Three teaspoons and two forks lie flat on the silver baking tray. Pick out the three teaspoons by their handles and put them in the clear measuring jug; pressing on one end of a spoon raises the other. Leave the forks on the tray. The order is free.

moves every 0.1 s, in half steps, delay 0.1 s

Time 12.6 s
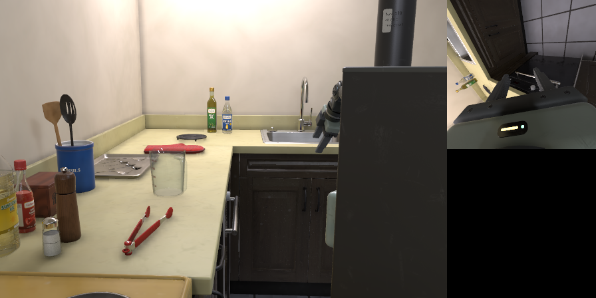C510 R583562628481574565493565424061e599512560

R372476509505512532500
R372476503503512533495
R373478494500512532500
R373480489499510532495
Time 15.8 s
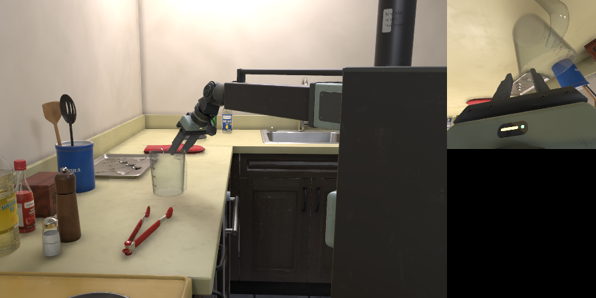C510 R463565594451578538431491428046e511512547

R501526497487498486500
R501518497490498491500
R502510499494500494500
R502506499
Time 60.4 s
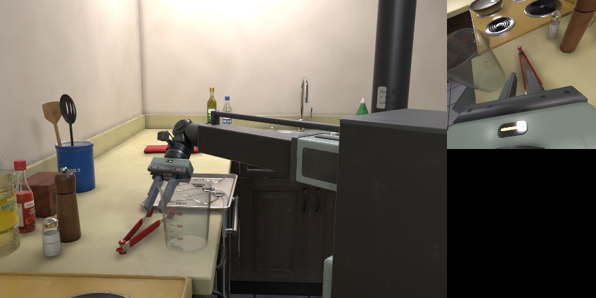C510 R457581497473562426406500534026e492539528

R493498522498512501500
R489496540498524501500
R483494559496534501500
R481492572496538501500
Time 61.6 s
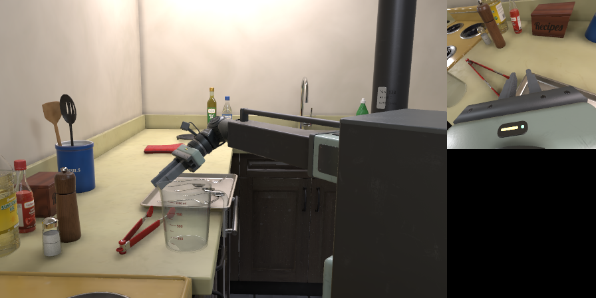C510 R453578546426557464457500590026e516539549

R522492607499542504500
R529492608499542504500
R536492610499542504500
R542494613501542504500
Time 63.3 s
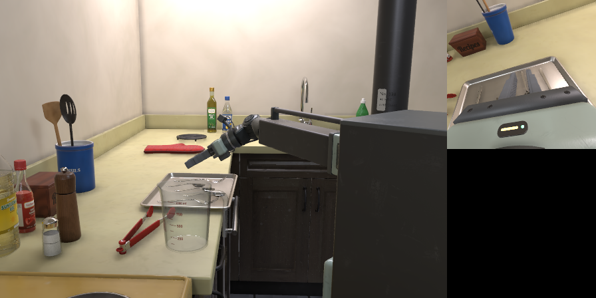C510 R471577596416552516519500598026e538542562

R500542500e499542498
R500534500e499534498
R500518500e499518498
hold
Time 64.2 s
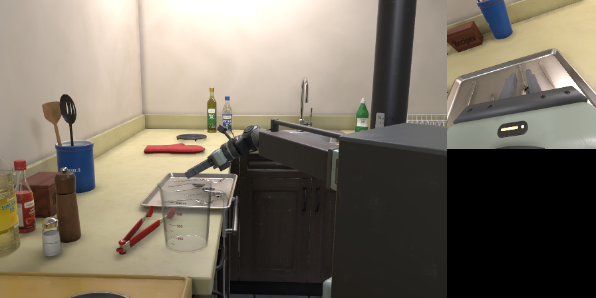C510 R471584596416552516519500598026e538549562

R492504501
R492506501499498498500
R492506501499498496500
R491506499
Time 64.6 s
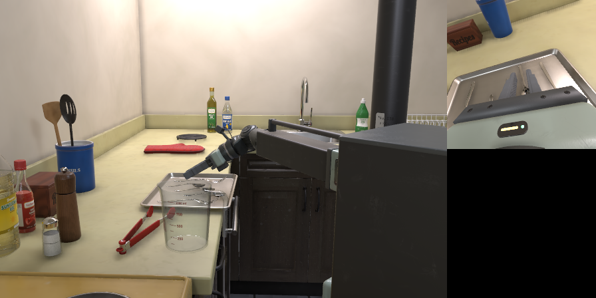C510 R470585596417553516518500598026e536549563

R491506499499498496500
R492506501
R492506501499498496500
R491508499
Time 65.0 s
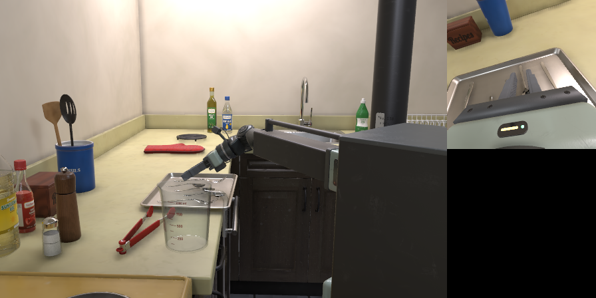C510 R468586596418556514517500599026e533549564

R492508501501500496500
R494508502500500494500
R496508501
R496510501498500494500
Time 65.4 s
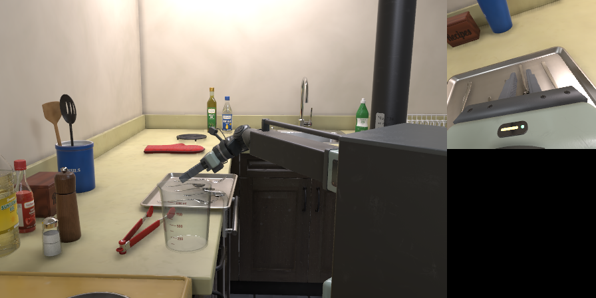C510 R466588596420558514517500599026e531549564

R498512501500500494500
R499508498500500494500
R499508498
R498508501499500496500
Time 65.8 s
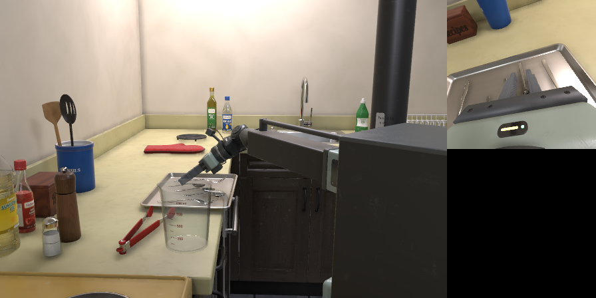C510 R466590596422561514517500599026e529549565

R500506500499500496500
R500506500499500496500
R500508500499500496500
R500508500501498496500
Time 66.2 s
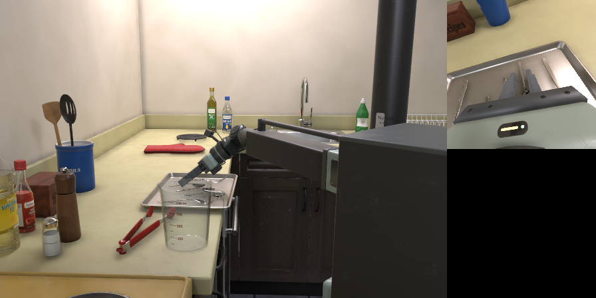C510 R466592596424563513517500599026e528549565

R500506500501498496500
R500506500499500496500
R500508500499500496500
R500500500500500500500
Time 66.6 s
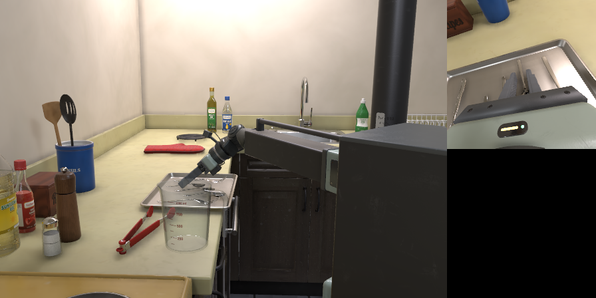C510 R466593596426566512516500599026e527549566

hold
hold
hold
hold
hold
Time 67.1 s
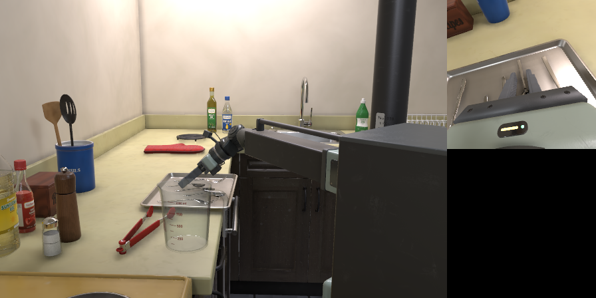C510 R466593596425565512516500599026e527549566

R500498500501500502474
R500496500
hold
hold
hold
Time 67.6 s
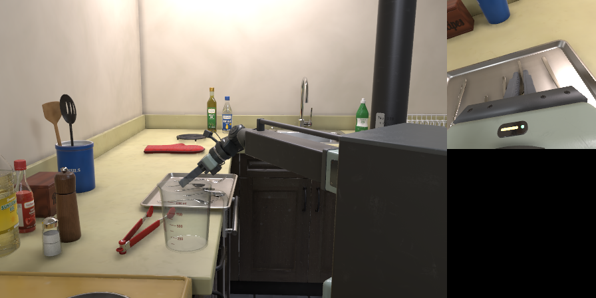C510 R466592596425564513516500599005e528549566

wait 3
R500498500
R500492500e500492500
R500482500e501482502
R500472500e500474500
R500466500e500466500
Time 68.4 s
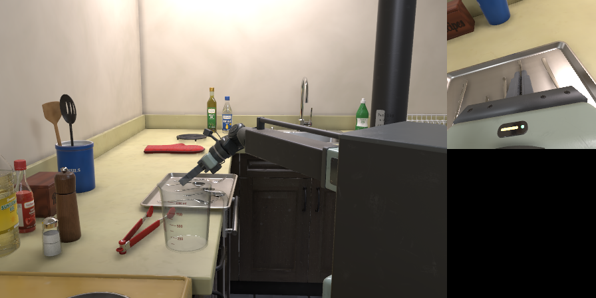C510 R466590596425564513516500599005e528546566

R500458500e502460499
R500450500e502456499
R500444500e506456500
R502444499e506456498
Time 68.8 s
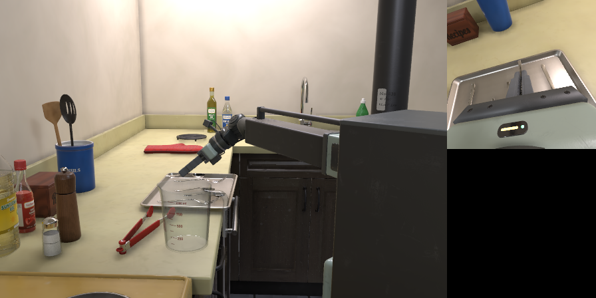C510 R466582596424564513516500599005e528539566

R500446500e504456499
R500448500e502456499
R500450500e500456500
R500450500e500456500
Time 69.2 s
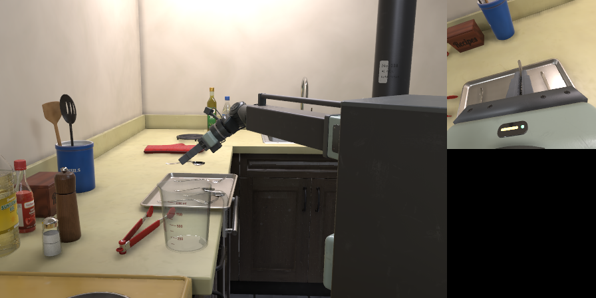C510 R466570596423563513516500599005e528526565

R500450500e500456500
R500450500e500456500
R500450500e500456500
R500450500e502456499
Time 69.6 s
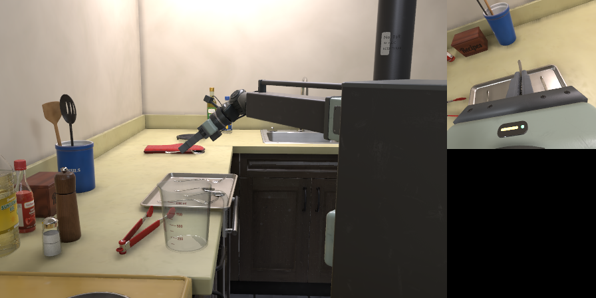C510 R466560596424563513516500599005e528516566

R500450500e502456499
R500450500e502456499
R500450500e502456499
R500448500e502456499
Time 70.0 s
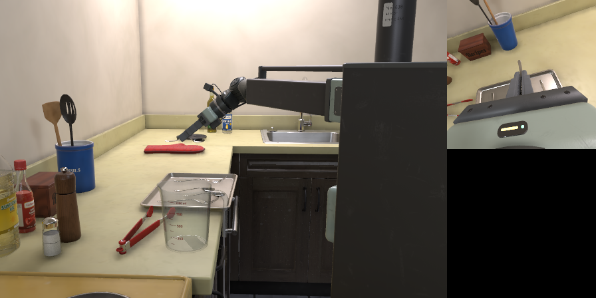C510 R466551596424563513516500599005e528509566

R500448500e502456499
R500450500e502456499
R500450500e502456499
R500450500e502456499
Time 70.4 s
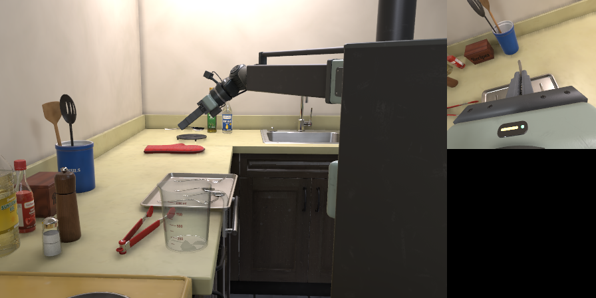C510 R466540596423563513516500599005e528496566

R500450500e502456499
R500450500e502456499
R499450498e502456499
R499450498e502456499
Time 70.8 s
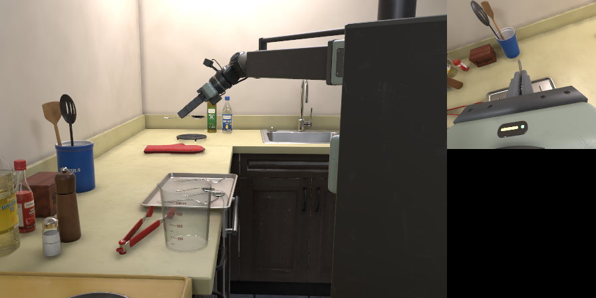C510 R466531596424563513516500599005e528489566

R500454500e500456500
R500462500e496456501
R500472500e496468501
R500484500e500482500
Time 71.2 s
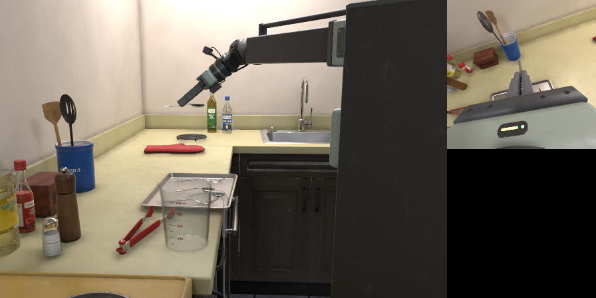C510 R466522596424564513516500599005e528479566

R500494500
hold
hold
hold
R496502482491502499500
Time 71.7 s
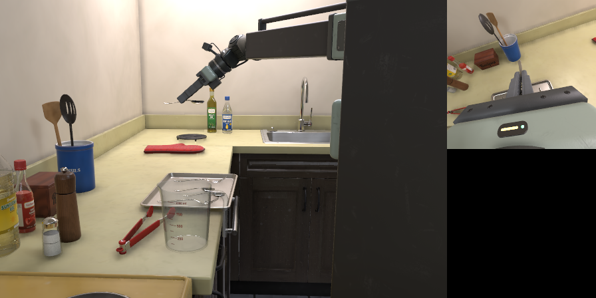C510 R466520596425564513516500599005e528477566

R491508461482506498500
R483514428468512494500
R479520397457516492500
R479524380449520488500
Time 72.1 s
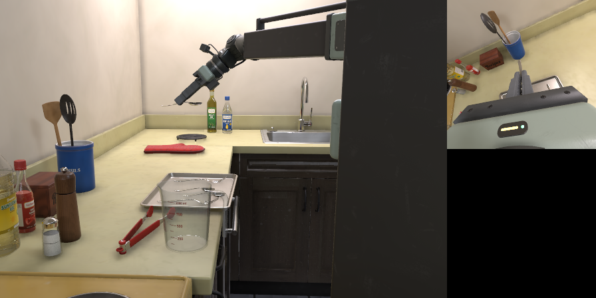C510 R463522585427568506523517596005e523477557

R482524377448522484500
R487524377449524482500
R493524377450526477500
R498524378451528475500
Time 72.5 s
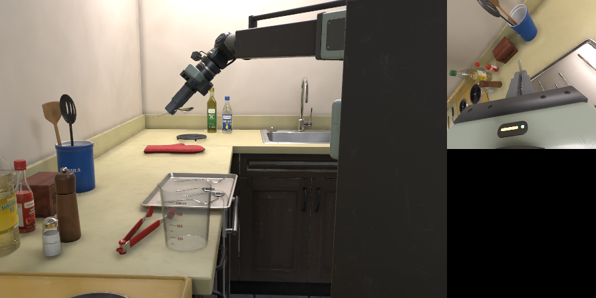C510 R460527561434574494540543581005e518477545

R503522382455530473500
R508522385458532470500
R511520386462534469500
R515520391465536468500
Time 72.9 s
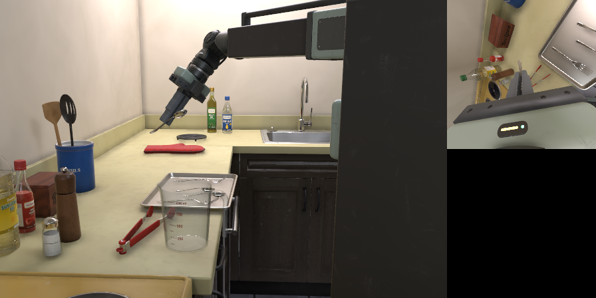C510 R460532535446582481566555551005e512477528

R520520393469536466500
R524520398471538466500
R528518403475542464500
R531518407479544463500
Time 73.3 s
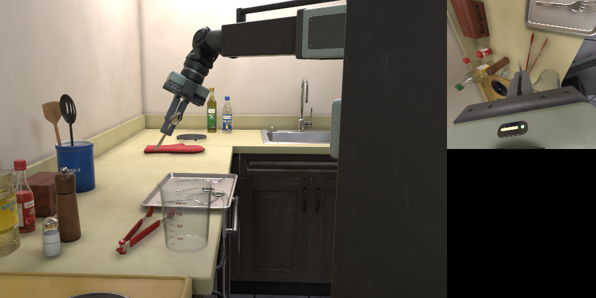C510 R465536510463589474590541513005e507477506

R532514410483544464500
R532514417487546464500
R534514422493546467500
R531512432496544472500
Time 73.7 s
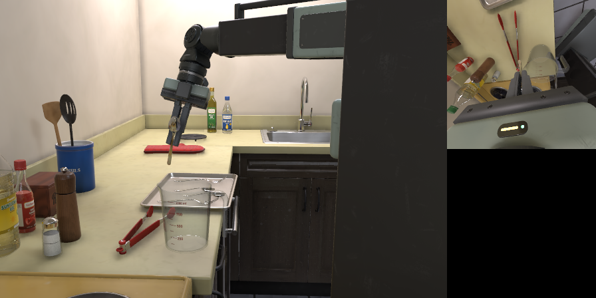C510 R471539493477594474596519481005e505477493

R528508446498540475500
R521506463498528484500
R512504479499516490500
R506502492501508496500
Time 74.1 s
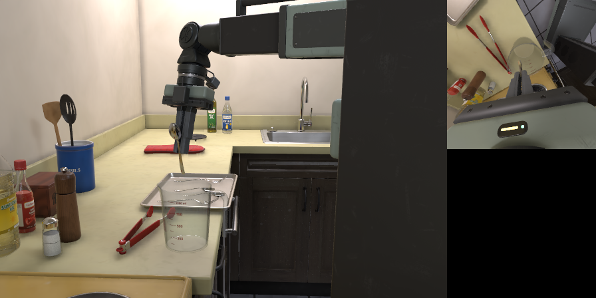C510 R478542480487597479588501453005e505477479

R501500497
R500498500500500500500
hold
hold
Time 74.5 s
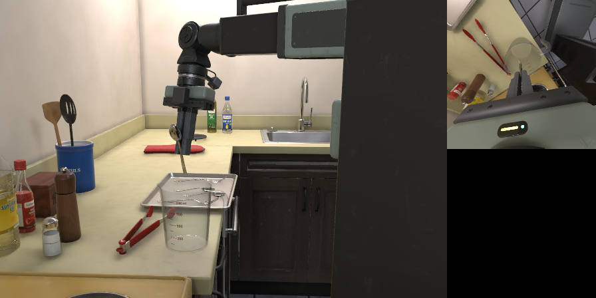C510 R478542480488597479587500451005e505477478

R500506500e500508500
R500518500e500520500
R500532500e500532500
R500544500e499540498
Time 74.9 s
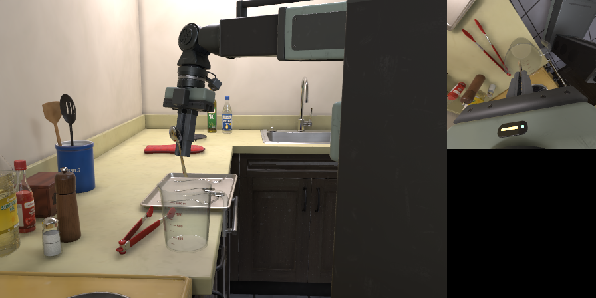C510 R478543480488597479587500451005e505478478

R500554500e499544496
R500556500e498544494
R500556500e499544496
R502556499e499544498
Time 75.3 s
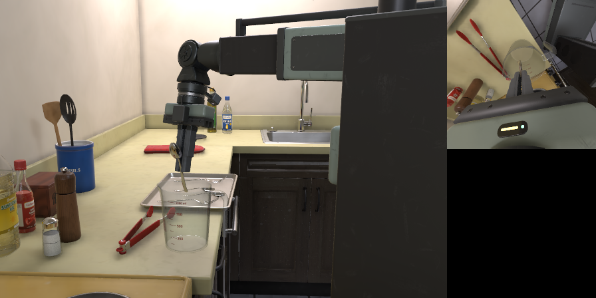C510 R478554480489597480587500451005e505490478

R502554499e500544500
R500554500e500544500
R500556500e498544501
R500554500e500544500
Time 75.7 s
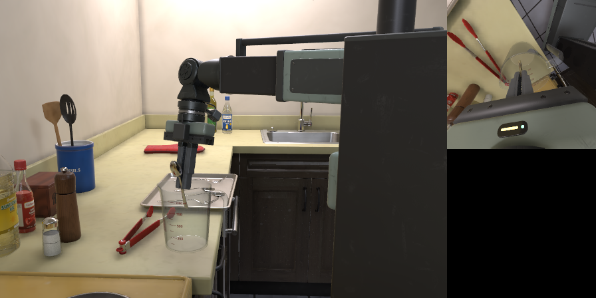C510 R478564480489597480587500451005e505500477

R500554500e500544500
R501554502e500544500
R500552500e501544502
R500544500e502544506
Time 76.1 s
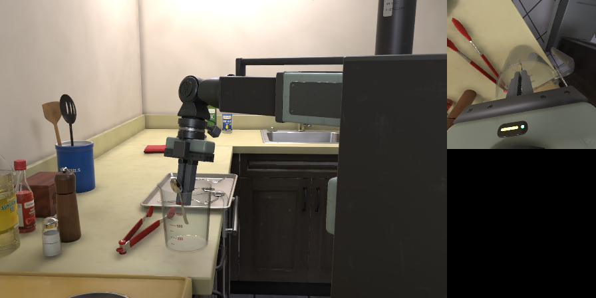C510 R478574480489597480587500451005e505510478

R500530500e502532506
hold
hold
hold
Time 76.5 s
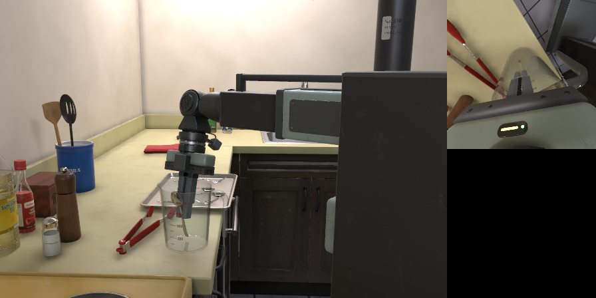C510 R478580480488597479587500451005e505515478

hold
hold
R500500500500500500511
hold
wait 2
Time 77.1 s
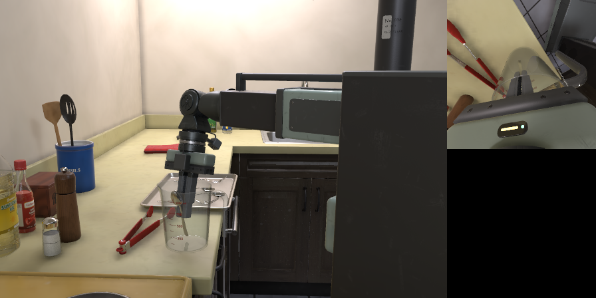C510 R478579480488597479587500451016e505514478

hold
hold
R499496496495500504500
R497488491486500509500
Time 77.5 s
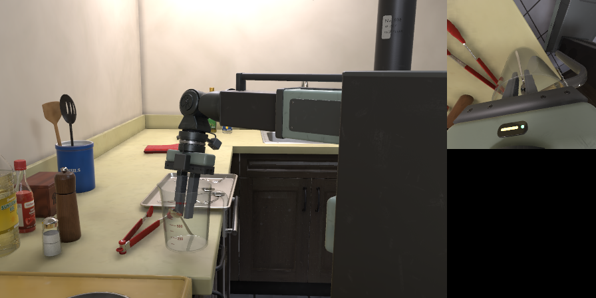C510 R478579480488597479587500451016e505514478

R497478486473500514500
R497462486462500520500
R498446494456500526500
R505432507452500527500
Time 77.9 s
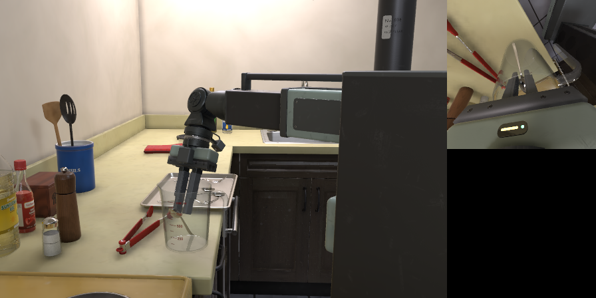C510 R477575477479590462587500451016e510514486

R506420511452500527510
R503412503452500527500
R502420516463498528500
R500444549483498531500
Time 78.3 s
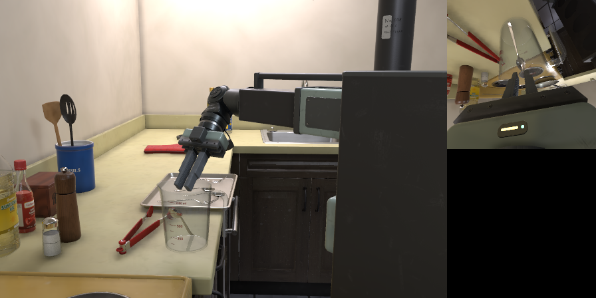C510 R478557478461563433587501451016e520514506

R494468568504496535500
R488486568518492538500
R483496559528490539500
R481500553533488539500
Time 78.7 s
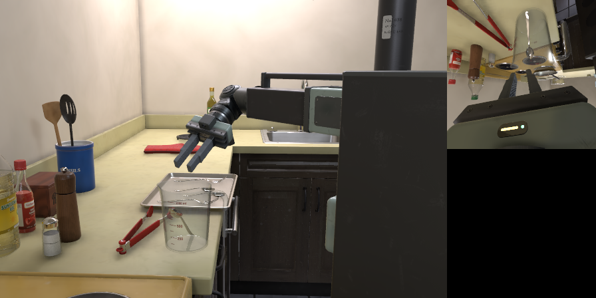C510 R477551490451555432586522455026e524514516

R482500551535488539500
R482500553536488536500
R484500552536488536500
R484500552537488534500
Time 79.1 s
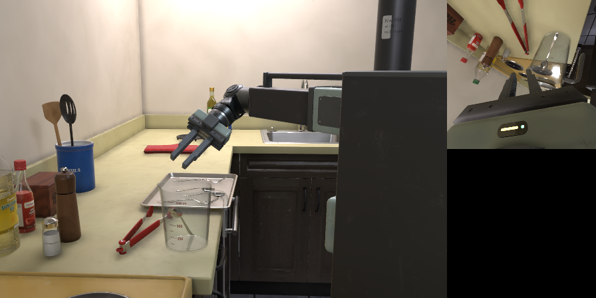C510 R473551502441555441578556473026e526514521

R488500555539490533500
R491500560541490532500
R495500565542490530500
R497500569543490527500
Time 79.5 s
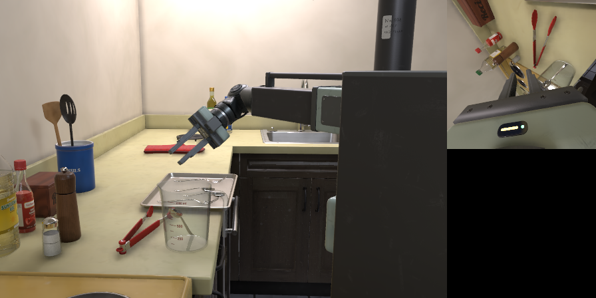C510 R470551514432554451563578499026e529514526

R497500571545490525500
R502500571547490524500
R504500573548490521500
R506500572547490520500
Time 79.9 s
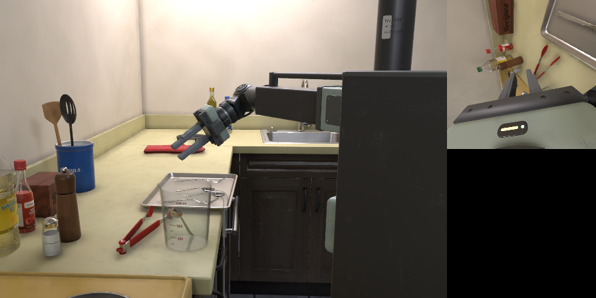C510 R470551531424554465543583535026e533514534

R507502574548490517500
R509502575550490516500
R513500574550490514500
R516500575551490512500
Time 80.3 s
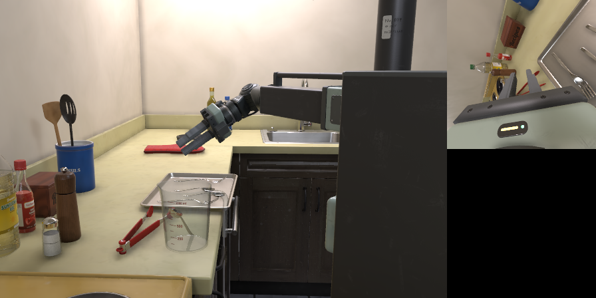C510 R471551547419555478529569566026e537514541

R518502574552490509500
R519502574551490507500
R522500575551490506500
R525500576550490504500
